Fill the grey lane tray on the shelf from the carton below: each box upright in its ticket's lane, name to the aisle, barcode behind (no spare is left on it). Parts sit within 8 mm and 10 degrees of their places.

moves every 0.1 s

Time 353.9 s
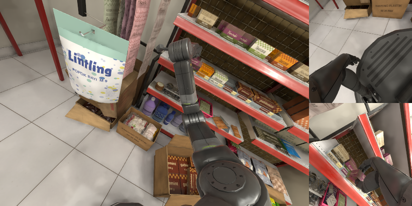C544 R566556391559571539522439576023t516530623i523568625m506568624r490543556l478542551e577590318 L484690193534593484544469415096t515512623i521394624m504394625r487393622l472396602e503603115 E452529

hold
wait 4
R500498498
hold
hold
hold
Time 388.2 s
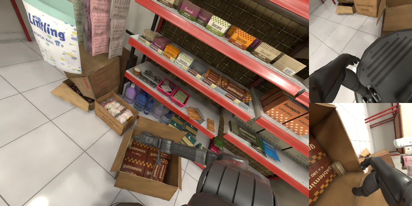C544 R543688335500585553400497505067t515506624i524588625m507588625r490540566l479539559e616595277 L484690193534593484544469415096t515512623i521394624m504394625r487393622l472396602e503603115 E452529

R499538496505473491500
R495535498505474491500
R491532498504476491500t500498500i500502500m500502500
R490527500503480491500
R490522500503484493500t500498500
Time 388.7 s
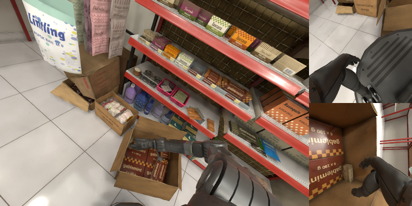C544 R540707334489581558410516460074t515503624i524591625m506592625r490540566l479539559e604599291 L484690193534593484544469415096t515512623i521394624m504394625r487393622l472396602e503603115 E452529

R493515500502489495500
R496509499501494497500
R498504499
R499501499500499499500
hold
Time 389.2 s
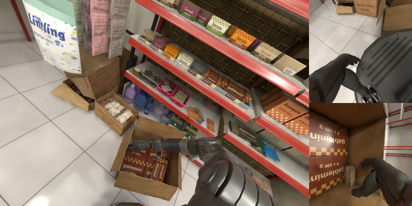C544 R538711334487580558414520453075t515502624i524592625m506592625r490540566l479539559e599602295 L484690193534593484544469415096t515512623i521394624m504394625r487393622l472396602e503603115 E452529

hold
R500503499
R500507499500501500500
R500514499500502500500
R501519500501503499500
